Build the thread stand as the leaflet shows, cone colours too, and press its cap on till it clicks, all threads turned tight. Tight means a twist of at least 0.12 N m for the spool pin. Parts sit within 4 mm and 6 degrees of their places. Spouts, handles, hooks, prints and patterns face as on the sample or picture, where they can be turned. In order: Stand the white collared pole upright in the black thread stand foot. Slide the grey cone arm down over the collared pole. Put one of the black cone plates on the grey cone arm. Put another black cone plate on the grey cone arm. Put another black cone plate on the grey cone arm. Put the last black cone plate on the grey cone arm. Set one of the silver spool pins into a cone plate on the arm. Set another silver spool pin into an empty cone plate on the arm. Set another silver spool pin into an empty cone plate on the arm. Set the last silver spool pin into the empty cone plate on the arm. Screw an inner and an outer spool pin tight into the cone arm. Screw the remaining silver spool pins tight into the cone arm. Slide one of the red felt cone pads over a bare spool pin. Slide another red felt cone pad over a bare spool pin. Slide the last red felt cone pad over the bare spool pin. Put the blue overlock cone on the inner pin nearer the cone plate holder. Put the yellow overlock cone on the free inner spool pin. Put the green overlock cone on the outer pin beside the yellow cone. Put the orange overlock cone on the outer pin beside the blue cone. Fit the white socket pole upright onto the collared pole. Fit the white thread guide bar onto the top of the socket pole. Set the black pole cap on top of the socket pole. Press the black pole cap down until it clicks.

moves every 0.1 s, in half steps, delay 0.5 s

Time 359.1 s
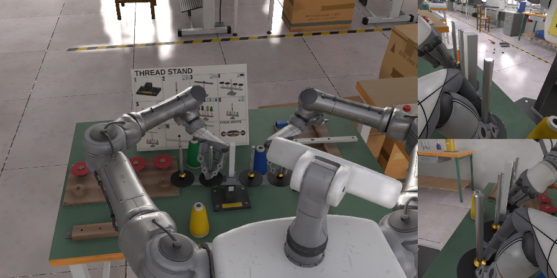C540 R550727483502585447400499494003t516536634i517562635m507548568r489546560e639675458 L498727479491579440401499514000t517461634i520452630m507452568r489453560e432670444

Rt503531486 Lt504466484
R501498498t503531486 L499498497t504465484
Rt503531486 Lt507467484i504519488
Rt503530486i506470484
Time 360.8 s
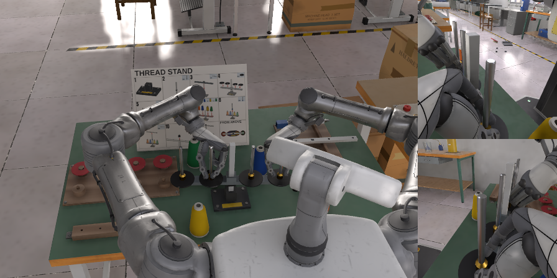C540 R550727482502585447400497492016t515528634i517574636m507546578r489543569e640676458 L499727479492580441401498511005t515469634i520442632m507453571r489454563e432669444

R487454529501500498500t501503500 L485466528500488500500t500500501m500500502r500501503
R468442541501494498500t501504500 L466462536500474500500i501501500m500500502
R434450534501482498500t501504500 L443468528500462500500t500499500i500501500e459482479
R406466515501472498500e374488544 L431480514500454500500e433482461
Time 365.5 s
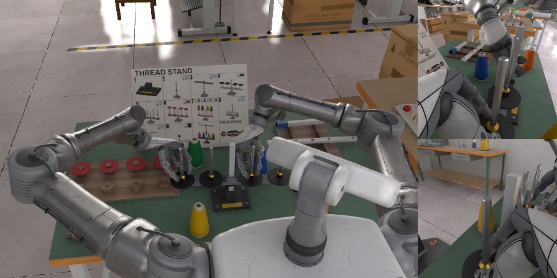C540 R528727481519585450406500465008t515531635i517564636m507547580r489543572e611678468 L475727481539579452422501437014t515471634i517429636m506453580r489457571e400663415

R501498498500504500500t503528489i504473487m500500497r500500497 Lt500499500i500503500
R503498499500508500500t503528489m500500497r500500497 L503498499501506503500i500503500
R503498499500512500500t503528489m500500497r500501497e513494498 L504498498502512501500i500504500e514502523
R504498498500524500500t503530488i504472486m500500497r500501497 L506498499500526500500
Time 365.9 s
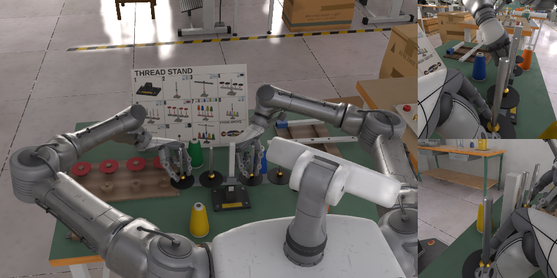C540 R528727481518585450406500467004t516535634i518563636m507547577r489543569e613678467 L475727481538579452421501439013t515472634i517432636m506453580r489457571e400663416

R506498499502536501500t503533486i504469484m500500497r500501497 L507498500500538500500i500504500
R507498500501546503500t504533486m500500497 L509498501499546502500i501505500
R507498500499552502500t504534485i506468483m500500497r500501498 L509496501499552502500t501492499i501506498
R508496503500554500500t503528487i504478487m500501498e564478476 L510498499500554500500t504478494i503518492m501500497r500499498e567516563
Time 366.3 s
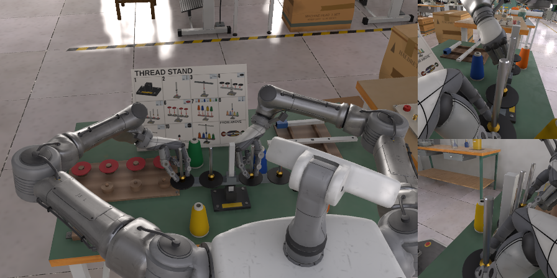C540 R528727481515585449404500473003t516535634i519563636m507547573r489544565e615677467 L475727481535579450417500444011t515471635i517436636m506453580r489457571e402663418

R506498501502550501500t503528487r500502499e559472477 L508498498500550500500t507467488i506528485r500500497
R504498500502532501500t499494502i498509504m499499512r500498510 L506498499499530502500t499503501i499497502m500500501r500500501
Ri499506504 Lt499502502i499495503
R500500500t500503500i499502501m500500509 L498498499500502500500t500500502i499496503
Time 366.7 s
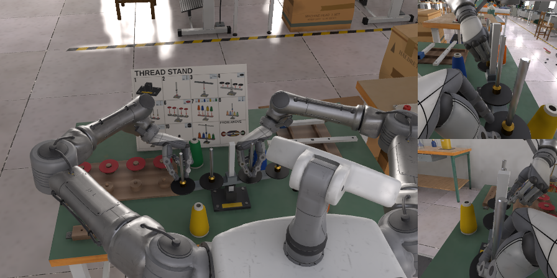C540 R528727481498585447400500504000t517543632i519553632m507547569r489545561e628675463 L476727481517579441404500473006t515469634i518442636m506453580r489457571e411668428

Rt502520493i502486493m500501499r500501500 Lt501497501i500499501
Rt504532486i505474485m500500496r500500497 Lt501495500i500501500
Rt504531485i506472484r500500497 Lt501494500
Rt504530485m500500497r500500497 Lt501495500
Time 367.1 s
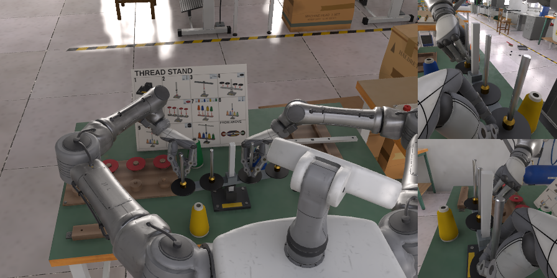C540 R528727481485585450404500528000t517540634i518557635m507546578r489543569e636671460 L477727481503579439400500496000t517462634i518446635m507453580r489457571e419669435

R501498498t499496502i499504502m500500504r500500504 Lt501486495i502515495m500500498r500500498
Rt500500502i500501502 Lt503475489i505527488m500500496r500500497
Ri500499501r500500504 Lt504470485i507532484r500500497
Rt501505498i501495498 Lt501493498i501504499m500500497r500500497
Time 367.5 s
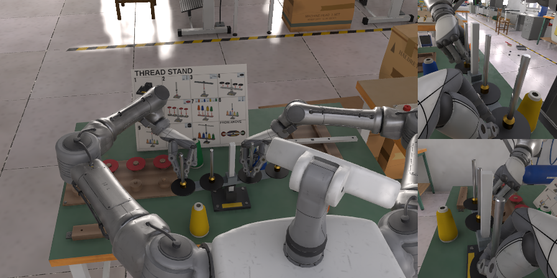C540 R528727481485585450404500528000t518546633i518556634m507547576r489543568e636671460 L476727481503579439400500496000t517458635i518444636m506453581r489456572e419669435

Rt502520492i503480492m500500497r500500497 Lt501494498i501502499r500499498
Rt504532485i506469484 Lt501495498i501501499
Rt505535482i504466481m500500497r500500497 Lt505474487i505525487m500500497r500500497
R501498498499498502500t503528487i501471484r500500499 L501498498500498500500t504480491i503520491m500500498r500500498
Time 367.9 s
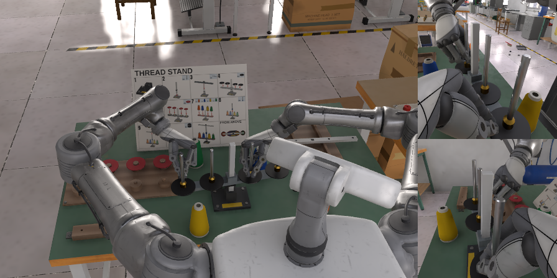C540 R528727481485585450404500528000t517544635i518558636m507547580r489543571e636671460 L476727481503579439400500496000t517457635i518447635m506453577r489456569e419669435

R501498498501496503500t500508495i501492495m500500501r500500501 L501498498501496503500t501498497i501501498m500500502r500501502
Rt498488500i498512500m500500503r500500503 L499498497501498503500t498515500i499484501m500500506r500501506
R501496498501502498500t497484500i497517500m500500503 L499494497500502500500t497519500i498479501m500500506
R499492497499504497500i498515501 L501492498499504497500t497516501i498483501m500500502r500500503
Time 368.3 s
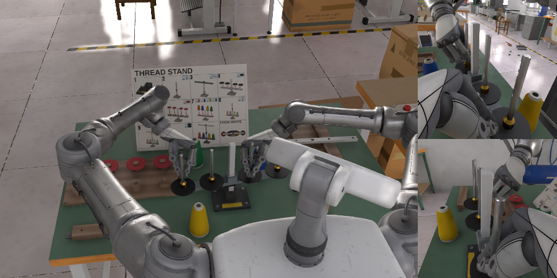C540 R528727481485585450404500528000t518546634i519555635m507547577r489544568e636671460 L476727481503579439400500496000t518455634i519445635m507453575r489456566e419669435

R499492497i498508500 L502492497t499507501m500500501
R500494500500492500500i499502500 L500494496500492500500i499498500
R499496502500478500500 L498496492500478500500t500499500
R494498501500470500500 L496498488500470500500t500499500
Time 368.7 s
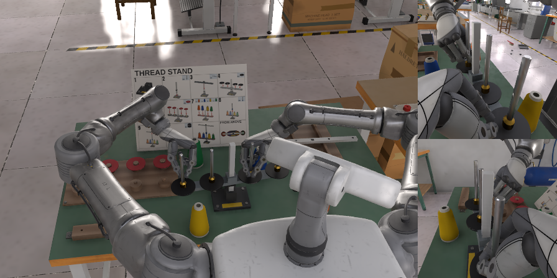C540 R528727481485585450404499527002t516537634i518564635m507547579r489543571e636671460 L476727481502579439400500495007t516466633i518432636m507453579r489457570e418669435

R494500501500466500500 L495500485500466500500t500499500
R496500502500464500500 L497498486500464500500e460486459
R496500502500464500500 L497498486501464498500t500499500
R496498502500464500500 L497498486501464498500
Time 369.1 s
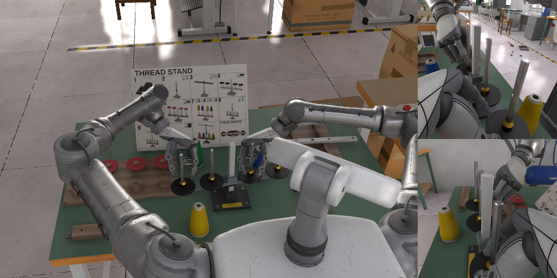C540 R528726482489585449402500521013t515530634i517572635m507547580r489544571e634672461 L476726480507579439401500489018t515473634i516424636m507453580r489457571e416668433

R497498501500464500500e437508518 L498498485500464500500
R497498501500464500500 L498498485500464500500
R497500501500464500500 L498500485500464500500
R497500501500464500500 L498500485500466500500
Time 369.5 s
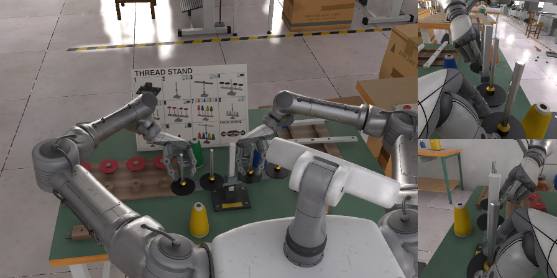C540 R527726482502585447400500495014t515529634i517572635m507547580r489544571e624676465 L476726478522579443407500464017t515472634i516424636m507453580r489457571e406665423

R497498501501466498500 L498498487500466500500
R497498501501470498500 L500498488500470500500e483478466
R500500500500476500500 L500498488502476501500
R500500500500484500500 L501498494502484501500t500499500
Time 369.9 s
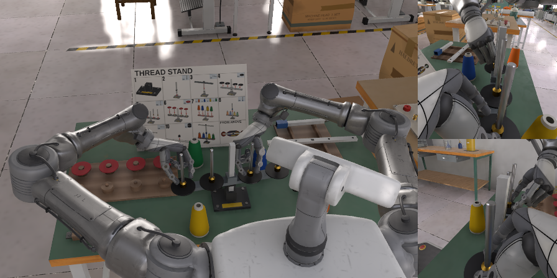C540 R527726483516585450405499468014t515529634i517572635m507547580r489544571e612678468 L476726476537579450420500440017t515472634i516424636m507453580r489457571e398662413

L502498497
R501498498
hold
hold
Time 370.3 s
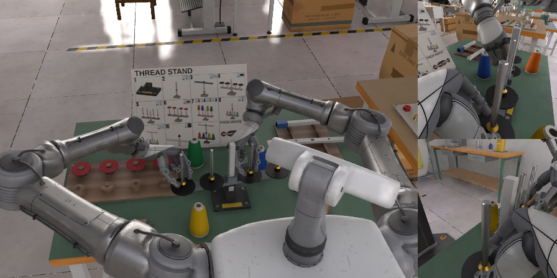C540 R527726484527585455415499448014t515529634i517572635m507547580r489544571e601678469 L476726474547579460435500424017t515472634i516424636m507453580r489457571e394657405

hold
R502502497t500501500e496496500 L503502499t500501500
R503504495501500498500t501505500i500497500 L503506499t500498500i500503500
R502502497501502498500i500496500 L501504498500502500500t500497500i500504500
Rt501505500 L501500498i500504500
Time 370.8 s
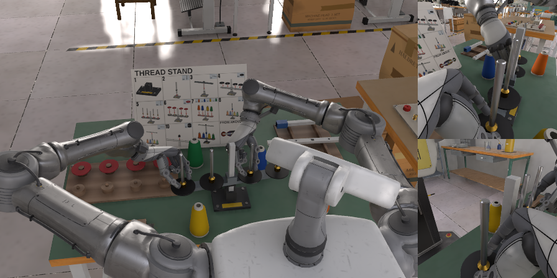C540 R527726484528585455416500446014t515529634i517572635m507547580r489544571e600678469 L476726474548579461437500422016t515471634i516424636m507453580r489457571e394656404

R504500498500504500500t500499500i500496500 L503496499500504500500t500497500i500504500
Ri500496500 Li500504500
R501498498500502500500i500496500 L503498499500502500500t500497500i500504500
R501498498500504500500i500496500 L501498498500502500500t500502500i501505500
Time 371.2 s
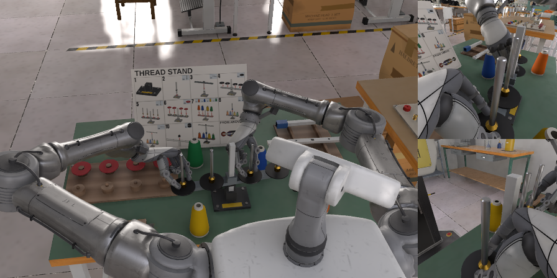C540 R527727484529585456416501446010t515532634i517570635m507547580r489544571e600677469 L476727474548579461436500423013t515469634i516426636m507453580r489457571e394657404

Ri501495500 L501498498500504500500i501505500
R504498498501504503500t501507499i501495499 L503498499500504500500i500505500
Rt502519494i503483493m500500498r500500498 L503498499500504500500i500505500
R503498499500502500500t503526491i504477489m500500496r500500497 Lt501493499i501507498
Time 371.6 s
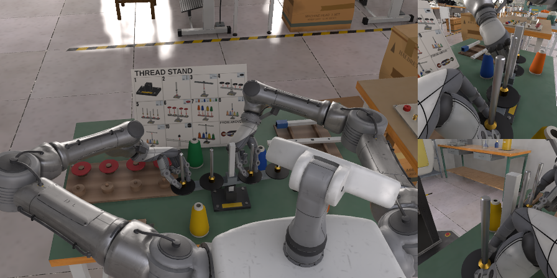C540 R527727484528585455415501448009t515531634i517565635m507547580r489544571e601677469 L476727474547579460435500424009t516467634i517431636m507453580r489457571e394658405

R501498498500504500500t502525491i504476489r500500497 L502498497500502500500t504480494i504519491m500500497r500499497
Rt502525491i504475489m500500497r500500497 L502498497500504500500t506469489i506530484r500500497
R502496497500504500500t502526491m500500497r500500497 L503498499500504500500t507468487i506533482m500500496r500500497
R502496497500504500500t503529488i503472486m500500497r500500497 L503498499500504500500m500500497r500500497
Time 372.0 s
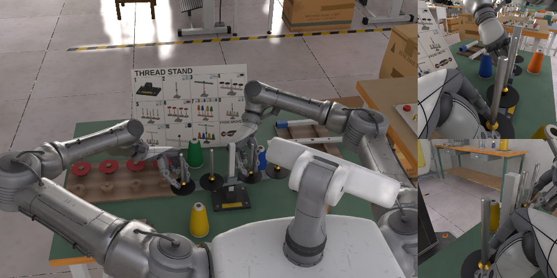C540 R527727484526585454413500450006t516533634i517563636m507547579r489544571e602678469 L476727474546579459433500426009t515470634i517436637m507453580r489457571e394658406

Rt504531487i504470485m500500497r500501497 Lm500500497r500500497
Rt504532487m500500497r500501497 Lm500500497r500500497
Rt504534485i506468483m500500497r500501497 Lt503468486m500500497r500499497
Rt504534485m500500497r500501497 Lt503468486m500500497r500499497
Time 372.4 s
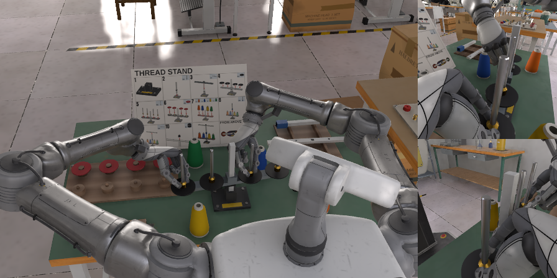C540 R527727484526585454412500452004t516534634i520562635m507547575r489544566e603678469 L476727474545578457431500427005t516467634i517438635m507453577r489456568e395659406

Rt504534485m500501497 Lt503468486m500500497r500499497
Rt504534485r500501499 Lt503468486m500500497
Rt504534485r500501499 Lt503468486i507533483m500500497r500499498
Rt504534485m500501499 Lt503468486m500499497
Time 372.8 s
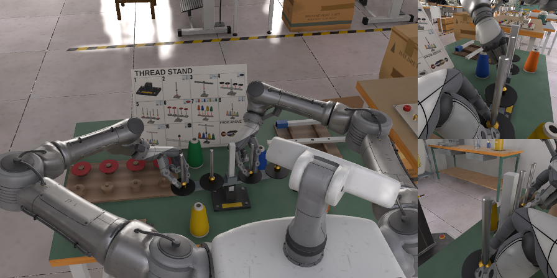C540 R527727484525585453412500453004t516534634i517562635m507547571r489545563e604678469 L476727474545578457430500428005t516466634i517438635m507453573r489456564e395659407

Rt504534485 Lt503468486r500498499
Rt504534485 Lt503468487
Rt504534485 Lt503468487
Rt504534485 Lt503468486
R501496498500506500500t504534485 L502496497502506501500t503468486
R502496501500518500500t504534485 L504496498502518501500t503468486
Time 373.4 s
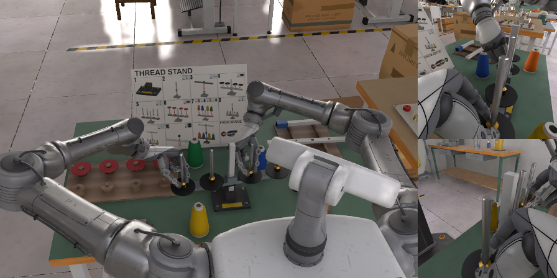C540 R527727484525585453412500453005t516534634i518562635m507549568r489546560e604678469 L476727474545578457430500428005t516466634i517438635m507451568r489453560e395659407

R504496500500528500500t504534485 L504496500502528501500t503468486
R504496500502532501500t504534485 L506496501500532500500t503468487
R504494500502526501500t504534485 L506498499500524500500t503468487
Rt504534485 L504498498500512500500t503468486
Rt504533485 Lt503468486
Rt504534485 Lt503468486
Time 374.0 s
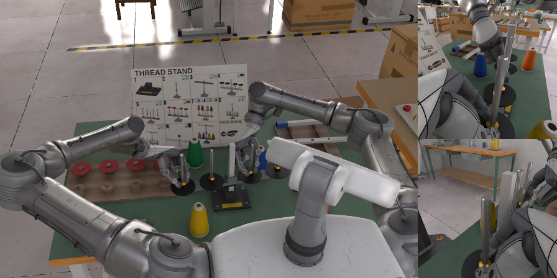C540 R527727484521585451408501461005t516534634i518562635m507549568r489546560e609678468 L476727474540579454424500435005t516466633i517438635m507451568r489453560e397661410

Rt504534485 Lt503468486
R501496498500508500500t504534485 L501496498499508502500t503468486
R503496499500522500500t504533485e524494496 L503496499499520502500t503468486e522508533
R504496500499530502500t504534485 L507496500500528500500t503468487
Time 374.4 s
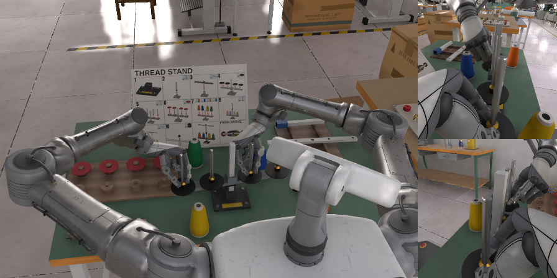C540 R527727484514585449403501474005t516534634i518562635m507549568r489546560e614678467 L476727474534579449416501446005t516466633i517438635m507451568r489453560e399663414

R504494500499530502500t504533486i505469484 L506496499500530500500t503468486
R503494499500522500500t504534486 L506496499500524500500t503468486
R503496499502512501500t504534485i505468483 Lt503468486
R500496500t505534485 Lt503468486
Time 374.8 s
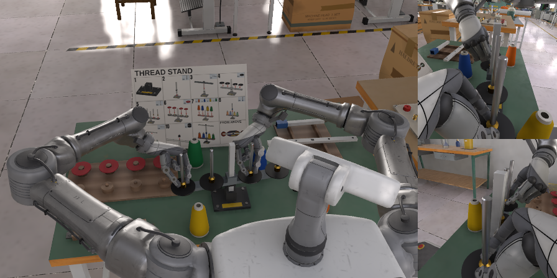C540 R527727484511585448402501481005t516534634i518562635m507549568r489546560e617677467 L476727474530579446413500452005t516466633i517438635m507451568r489453560e400664416

Rt505533485 Lt503468486
Rt505533486 Lt503468486
R502494501500508500500t505534486 L501498498502508501500t503468486
R501494503500520500500t505533486 L503498499502522501500t502468486
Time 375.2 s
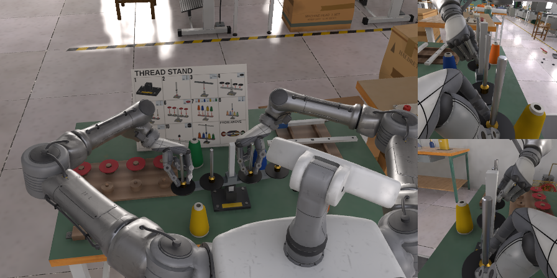C540 R527727484502585447400500497005t516534634i518562635m507549567r489546560e623676465 L476727474521579442406500466005t516466633i517438635m507451568r489453560e404666421

R501496503500528500500t505533485e527486491 L504498500500530500500t502468486e538508542
R503494502500530500500t505533486 L504498500499532502500t502468486
R503494502502524501500t505534486i505469484 L504498498499524502500t502467486
Rt505533486 L504498498500512500500t502468486
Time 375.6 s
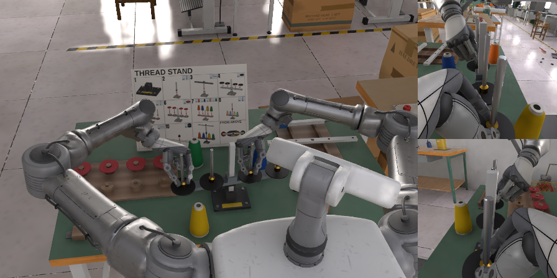C540 R527727484500585447400500499005t516534634i518562635m507549567r489546560e624676464 L476727474520579442405500468005t516466633i517438635m507451568r489453560e405666422

Rt505533486 L501498498t502468486
Rt505532486 Lt502468486
Rt505533486 Lt502468486
Rt505533486 L499498497501500503500t501483494i503517493
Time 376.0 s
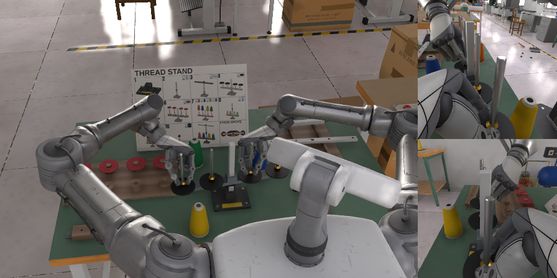C540 R527727484491585448402500518004t516535634i518561635m507549567r489546560e631673462 L477727474508579439401500487005t516466633i517438635m507451568r489453560e411667428

Rt505532486 L499498497501496503500t500501500i500500501
Rt505532486 L499496497i500499500
Rt505532486 L501496498500502500500
Rt505533486 L501494498501504498500t500501500i500500499
Rt505533486 L501492498
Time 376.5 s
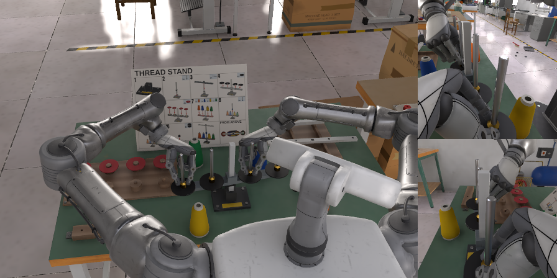C540 R527727484490585448402500519003t516535634i518561635m507549567r489546560e632673462 L477727474507579439401500489005t516466633i517438635m507451568r489453560e411667429

Rt505533486 L499492497500494500500t499504500i499496500m500500501
Rt505533485 L498496499500480500500i499492499m500500502r500502505
Rt505533486 L497498498500468500500i499493500m500501508
Rt505533486 L495498497500464500500t500500501m500501505r500501506
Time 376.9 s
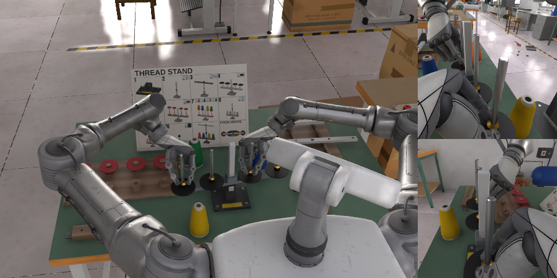C540 R527727484490585448402500520003t516535634i518561635m507549567r489546560e632673462 L477727474506579439401499488008t516468634i517435636m507452568r489453560e411667429

Rt505533485 L493498496498462499500m500501507r500501506e468488461
Rt505533485 L495500497500462500500i500501500m500500506r500501505e470480461
Rt505533485 L496498495500462500500r500501504
Rt505533485 L496498495500462500500r500501502
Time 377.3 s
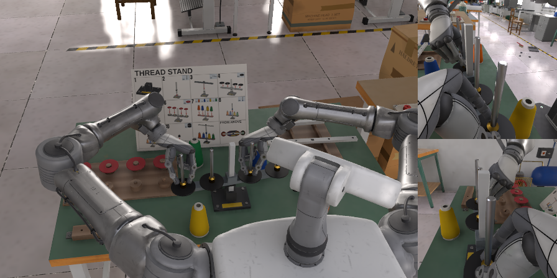C540 R527727484490585448402500519003t516535634i518561635m507549567r489546560e632673462 L477726474512579440402499479015t515471634i516430635m507452569r489454563e407666425

Rt505532486 L496498495500460500500m500500501
Rt505533486 L496498495500462500500
Rt505533485 L498498496500466500500
Rt505533485 L499498497500472500500
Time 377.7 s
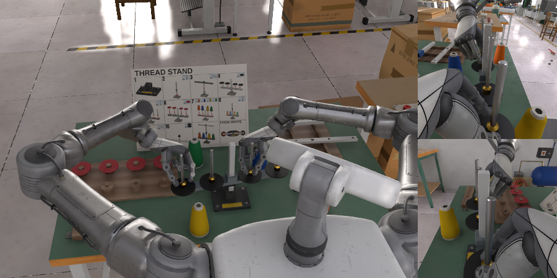C540 R527727484490585448402500520003t516535634i518561635m507549567r489546560e632673462 L476726474528579446412499453015t515471635i516427635m507453578r489456570e400662416

Rt505533485 L499498497502482501500
Rt505533485 L501498498502492501500
Rt505533485
Rt505533485
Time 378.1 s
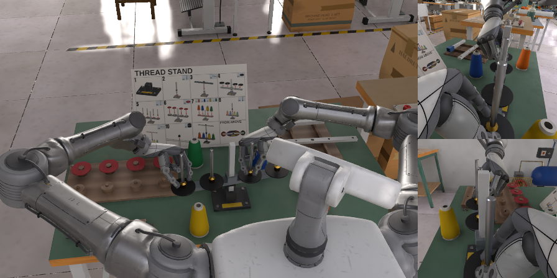C540 R527727484490585448402500520003t516535634i518561635m507549567r489546560e632673462 L476726473542579455429499430014t515471635i516428635m507453580r489457571e395658406

Rt505533485
Rt505533485
Rt505533485
Rt505533485 L501502498501498498500t501495500i500504500
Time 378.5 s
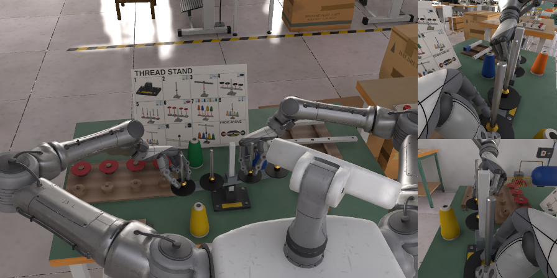C540 R527727484490585448402500520003t516535634i518561635m507549567r489546560e632673462 L476726473547579461437499422014t515471635i516428635m507453580r489457571e394657404

Rt505533485 L499508497t501494500i500505500
Rt505533485 L499508497501500498500t501494500i501505500
Rt505533485 L503502499501502498500t500500499i501506500
Rt505533485i506470484 L503500499501504498500i501505500
Rt505533485 Li500505500
Rt505533485 L503498499500502500500t501493499i501506498
Rt505533485 L501498498500504500500t502480494i503518493m500500498r500500498
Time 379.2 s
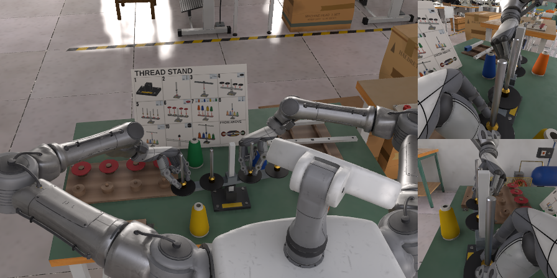C540 R527727483490585448402500520003t516535634i518561635m507549567r489546560e632673462 L475727473548579461438500422009t515468635i516431636m507453580r489457571e393658403

Rt505533485 Lt504468488i506528486m500500496r500500497e505500510
Rt505533485 L501498498500502500500t504465485i506532483r500500497
Rt505533485 L503498499500502500500t504466485m500500497r500500497
Rt505533485 L503498499500504500500t504466485m500500497r500500497
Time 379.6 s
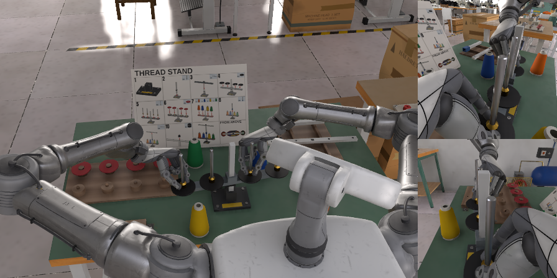C540 R527727483490585448402500520003t516535634i517561635m507549567r489546560e632673462 L476727473548578461436501423008t515469634i517436636m507453580r489457571e393659404

Rt505533485 Lt504466485m500500497r500500497
Rt505533485 L503498499500504500500t504466485m500500497r500500497
Rt505533485 Lt504466485m500500497r500499497
Rt504533485 L503498499500504500500t504466485i506532483m500500497r500499497
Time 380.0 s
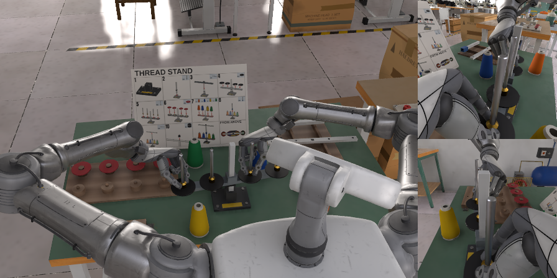C540 R527727483490585448402500519003t516535634i517561635m507549567r489546560e632673462 L476727473547578460435501424005t516466634i517438635m507453576r489457568e394658405

Rt504533485 Lt504466485m500500497
Rt504533485 Lt504466485m500499497r500499498
Rt504533485 Lt504466485
Rt504533485 Lt504466485r500499499
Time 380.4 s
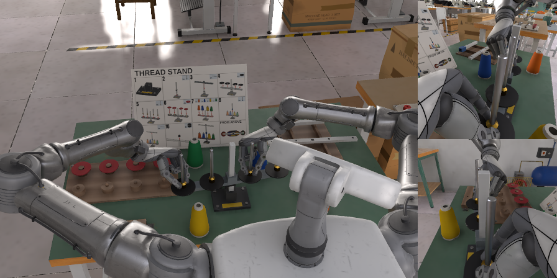C540 R527727483490585448402500519003t516535634i517561635m507549567r489546560e632673462 L476727473546578458433501426005t516466634i517437635m507453572r489456564e394659405

Rt504533485 Lt504466485r499498499
Rt504533485 L503498499500508500500t504466485
Rt504533485 L504496500501520503500t504466485
Rt504533485 L505496503501528503500t503466485
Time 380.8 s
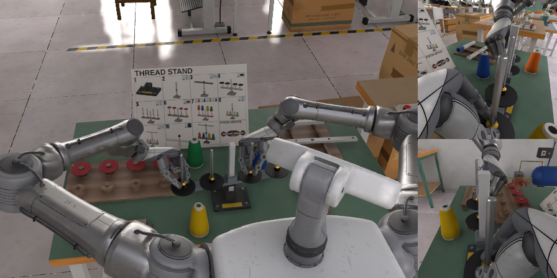C540 R527727483490585448402500519003t516535634i517561635m507549567r489546560e632673462 L476727473546578458432501427005t516466634i517437635m507452568r489455561e394659406

Rt504533485 L506498501500532500500t503466485
Rt504533485 L504498500500526500500t504466485
Rt504533485 Lt503466486
Rt504533485 L504498498500504500500t503466486
Rt504533485 Lt503466485i506531484
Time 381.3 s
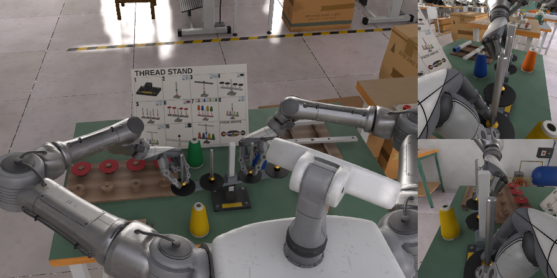C540 R527727483490585448402500520003t516535634i517561635m507549567r489546560e632673462 L476727473541579454425500434005t516466634i517438635m507452568r488453560e396661410

Rt504533485 Lt503466485
R501498498500500500500t504533485 Lt503466485
Rt504533485 Lt503466485
Rt504532486i506472485 Lt503466485
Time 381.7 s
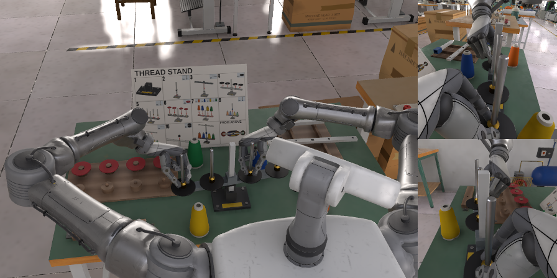C540 R527727483490585448402500519003t516535634i517561635m507549567r489546560e632673462 L476727474534579449416500445005t516466634i517438635m507452568r488453560e399663414

Rt503529487i504479488 Lt503466485
Rt503529487 Lt503466485
Rt503529487i504479488 Lt503466485
R503498511502498501500t505524489i503483490m500499501r500500501 Lt502482494i503517493
